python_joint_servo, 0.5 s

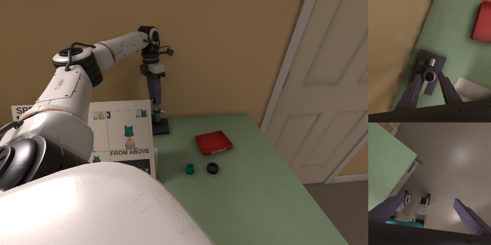R joints 136 35 -106 95 -52 98 -122, 410 -160 340, 0 0 -100, 0 -100 0, 128. L joints 114 76 -110 49 -88 97 -24, 393 691 166, 0 0 -100, 5 -100 0, 44. Torso joints 392. Base. Head 55 36. Camera 120 72 517, 46 66 -59, 82 -57 0
right.servo_j([2.372, 0.605, -1.855, 1.659, -0.912, 1.714, -2.133])
right.gripper.move(0.128)
left.servo_j([1.998, 1.323, -1.921, 0.864, -1.536, 1.691, -0.426])
left.gripper.move(0.044)
torso.move(0.392)
base.move(0.000, 0.000, 0.000)
head.move(0.961, 0.629)

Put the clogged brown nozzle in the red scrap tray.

left.servo_j([1.992, 1.327, -1.921, 0.867, -1.533, 1.683, -0.426])
left.gripper.move(0.004)
head.move(0.959, 0.629)
